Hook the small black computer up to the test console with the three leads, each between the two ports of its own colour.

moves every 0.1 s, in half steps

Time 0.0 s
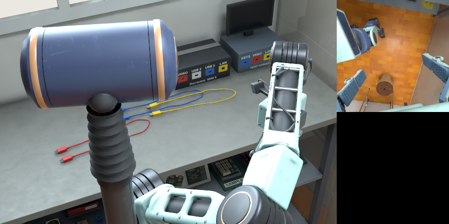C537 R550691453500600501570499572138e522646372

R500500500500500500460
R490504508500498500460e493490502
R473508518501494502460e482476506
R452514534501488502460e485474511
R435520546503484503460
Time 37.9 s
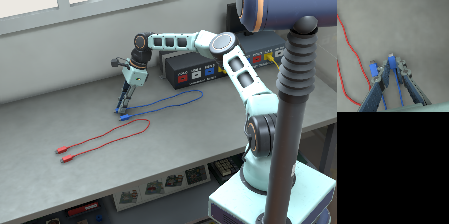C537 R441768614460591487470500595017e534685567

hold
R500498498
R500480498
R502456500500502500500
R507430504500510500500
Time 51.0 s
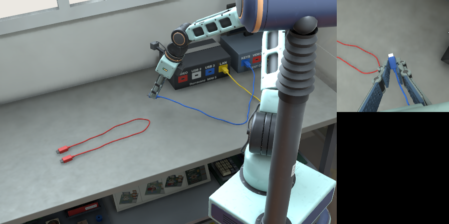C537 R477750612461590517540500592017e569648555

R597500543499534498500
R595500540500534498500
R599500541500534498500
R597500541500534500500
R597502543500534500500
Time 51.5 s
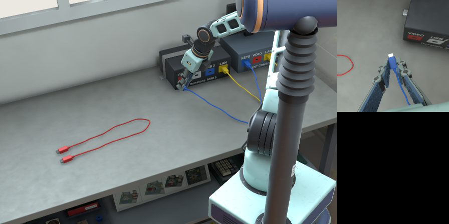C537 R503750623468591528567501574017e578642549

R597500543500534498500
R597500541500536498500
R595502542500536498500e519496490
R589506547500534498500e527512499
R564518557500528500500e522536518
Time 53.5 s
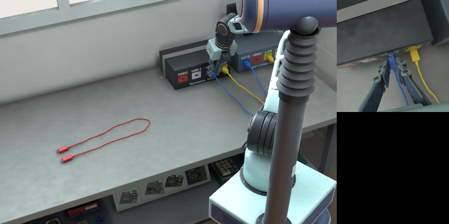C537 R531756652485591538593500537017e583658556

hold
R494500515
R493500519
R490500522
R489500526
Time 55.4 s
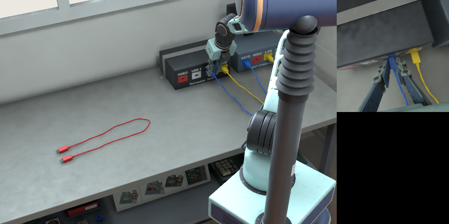C537 R531757653484591540593500537017e583658556

R501498496500500500517
hold
hold
hold
hold
hold
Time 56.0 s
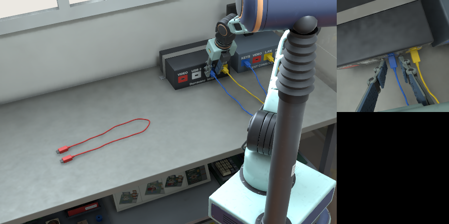C537 R531756653484591540593500537034e583658556

R503490497
R505474487
R508458467500496500500
R508450442500490500500
R489460427500482500500
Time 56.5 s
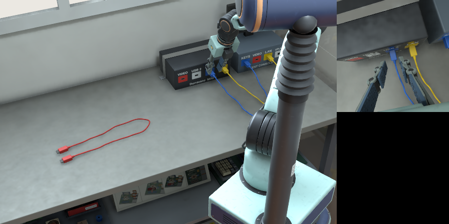C537 R532748646483590539592500540034e587650550

R450480428498472500500
R422496433498468500500
R413502437498466501500
R411502437498466501500
R409502436498466500500
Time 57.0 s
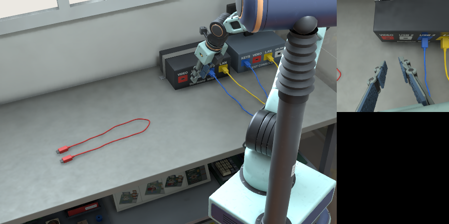C537 R513746628473591533577500564034e587646547

R409502436500466500500
R412504439500466502500
R414504439500466502500
R412504439498466500500
R409502436500466500500
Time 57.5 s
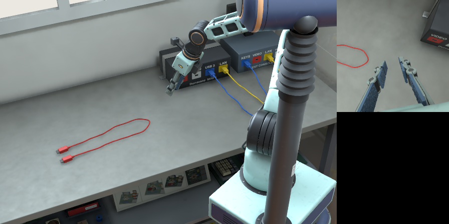C537 R489747611464591522552500585034e581648551

R412502439500466502500
R411502437500466502500
R413504437498466500500
R411502437500466500500
R412502439500466502500
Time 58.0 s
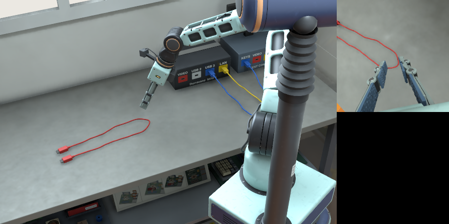C537 R464748594459591510523500597034e569653558

R412502439500466502500
R412504439500466500500
R412502439500466500500
R413502437500468500500
R411504437500468502500
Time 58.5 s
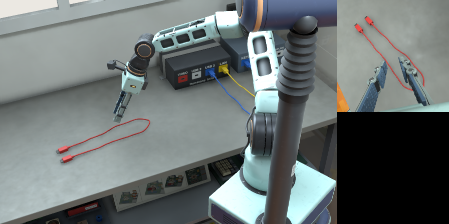C537 R440748577458591496491500600034e552661563

R412502439500466502500
R414502439500466500500
R415504438500468500500
R413506437500468502500
R421510445500470502500e414526481
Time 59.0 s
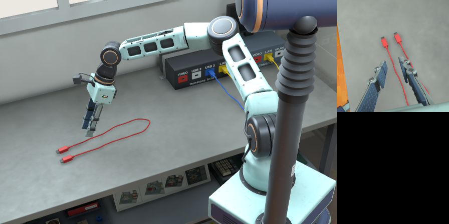C537 R416749560462591483460500592034e529671563

R437516455500474500500e428514476
R462524472502484500500
R482522489
R494510499500498502500
hold
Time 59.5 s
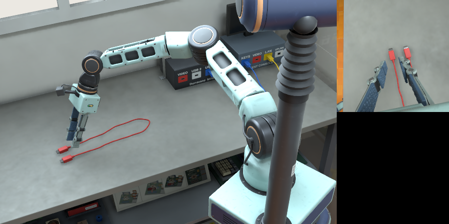C537 R406754553464591478448500585034e517675559

R500500500
hold
R497510497
R492524492500502500500
R485540486500504500500
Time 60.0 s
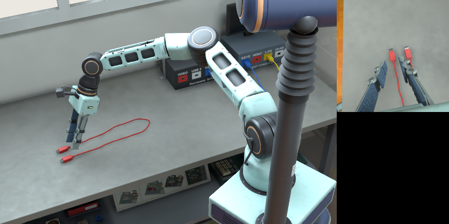C537 R405756553464591478448500586034e516676559

R480554483e472512489
R482554483502502500500e470506486
R484542488e478510490
R491524494e489508495
R496510499
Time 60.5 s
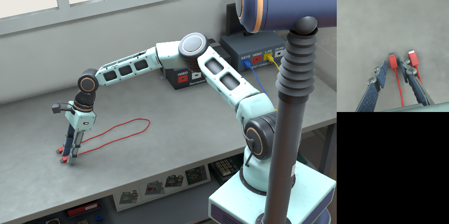C537 R400768549463591479450500587034e510679557

hold
hold
R500504500500500500490
R500504500500500500490
R498504500500500500490
R498504500500500500472
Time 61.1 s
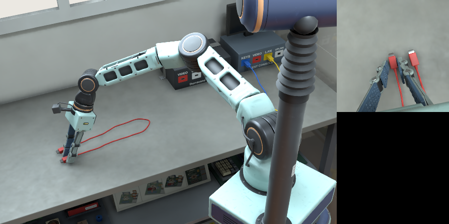C537 R400768549463591479450499587024e510679557

hold
hold
hold
hold
R500492500
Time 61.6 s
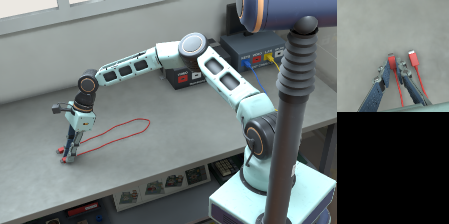C537 R400768549463591479450499587017e510679557

R500472500
R501442502500506500500
R507420506500516500500
R524424518498524500500
R550448537498530500500
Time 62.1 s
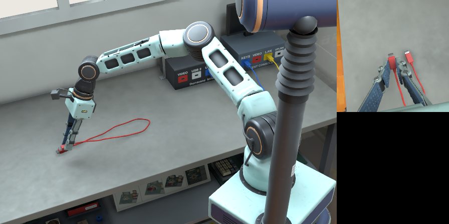C537 R402753551461591483460499591017e515668556

R571474553500534500500
R584492560500536500500
R586500561498536500500
R583502562499536498500
R585502562500536498500
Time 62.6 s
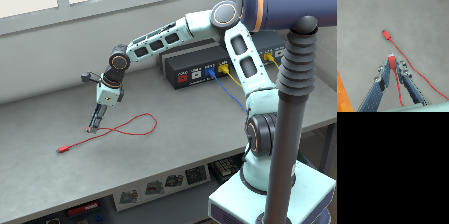C537 R424750566457590497492500600017e535654558

R586500561500536498500
R587500563500538498500
R585502562500536498500e543456478
R585502562500536500500e541460477
R584500560500536500500e537466476
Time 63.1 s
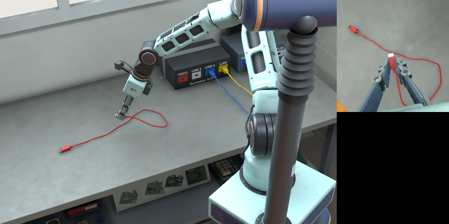C537 R448750583459590512527500596017e549642552

R585500562500536498500e532468477
R587500563500536498500e528472478
R586502561500536500500e524476479
R586502561500536500500e523480481
R585500562500536498500e531490491
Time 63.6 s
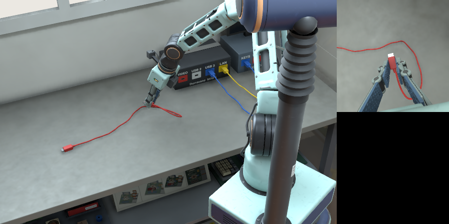C537 R472751600465590525558500581017e557635547

R586500561500536498500e537500499
R585502562500538498500e545508503
R585502562500538498500e543510502
R585502564500536500500e539512501
R583502564502536500500e536516505
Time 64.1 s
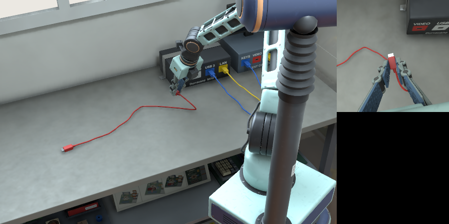C537 R494751615475591534580500560017e568637547

R569512569502534499500e531532518
R541524576500526498500e512548534
R516532570500520498500e502556540
R498526549502512500500e496548532
R493516527e491528518
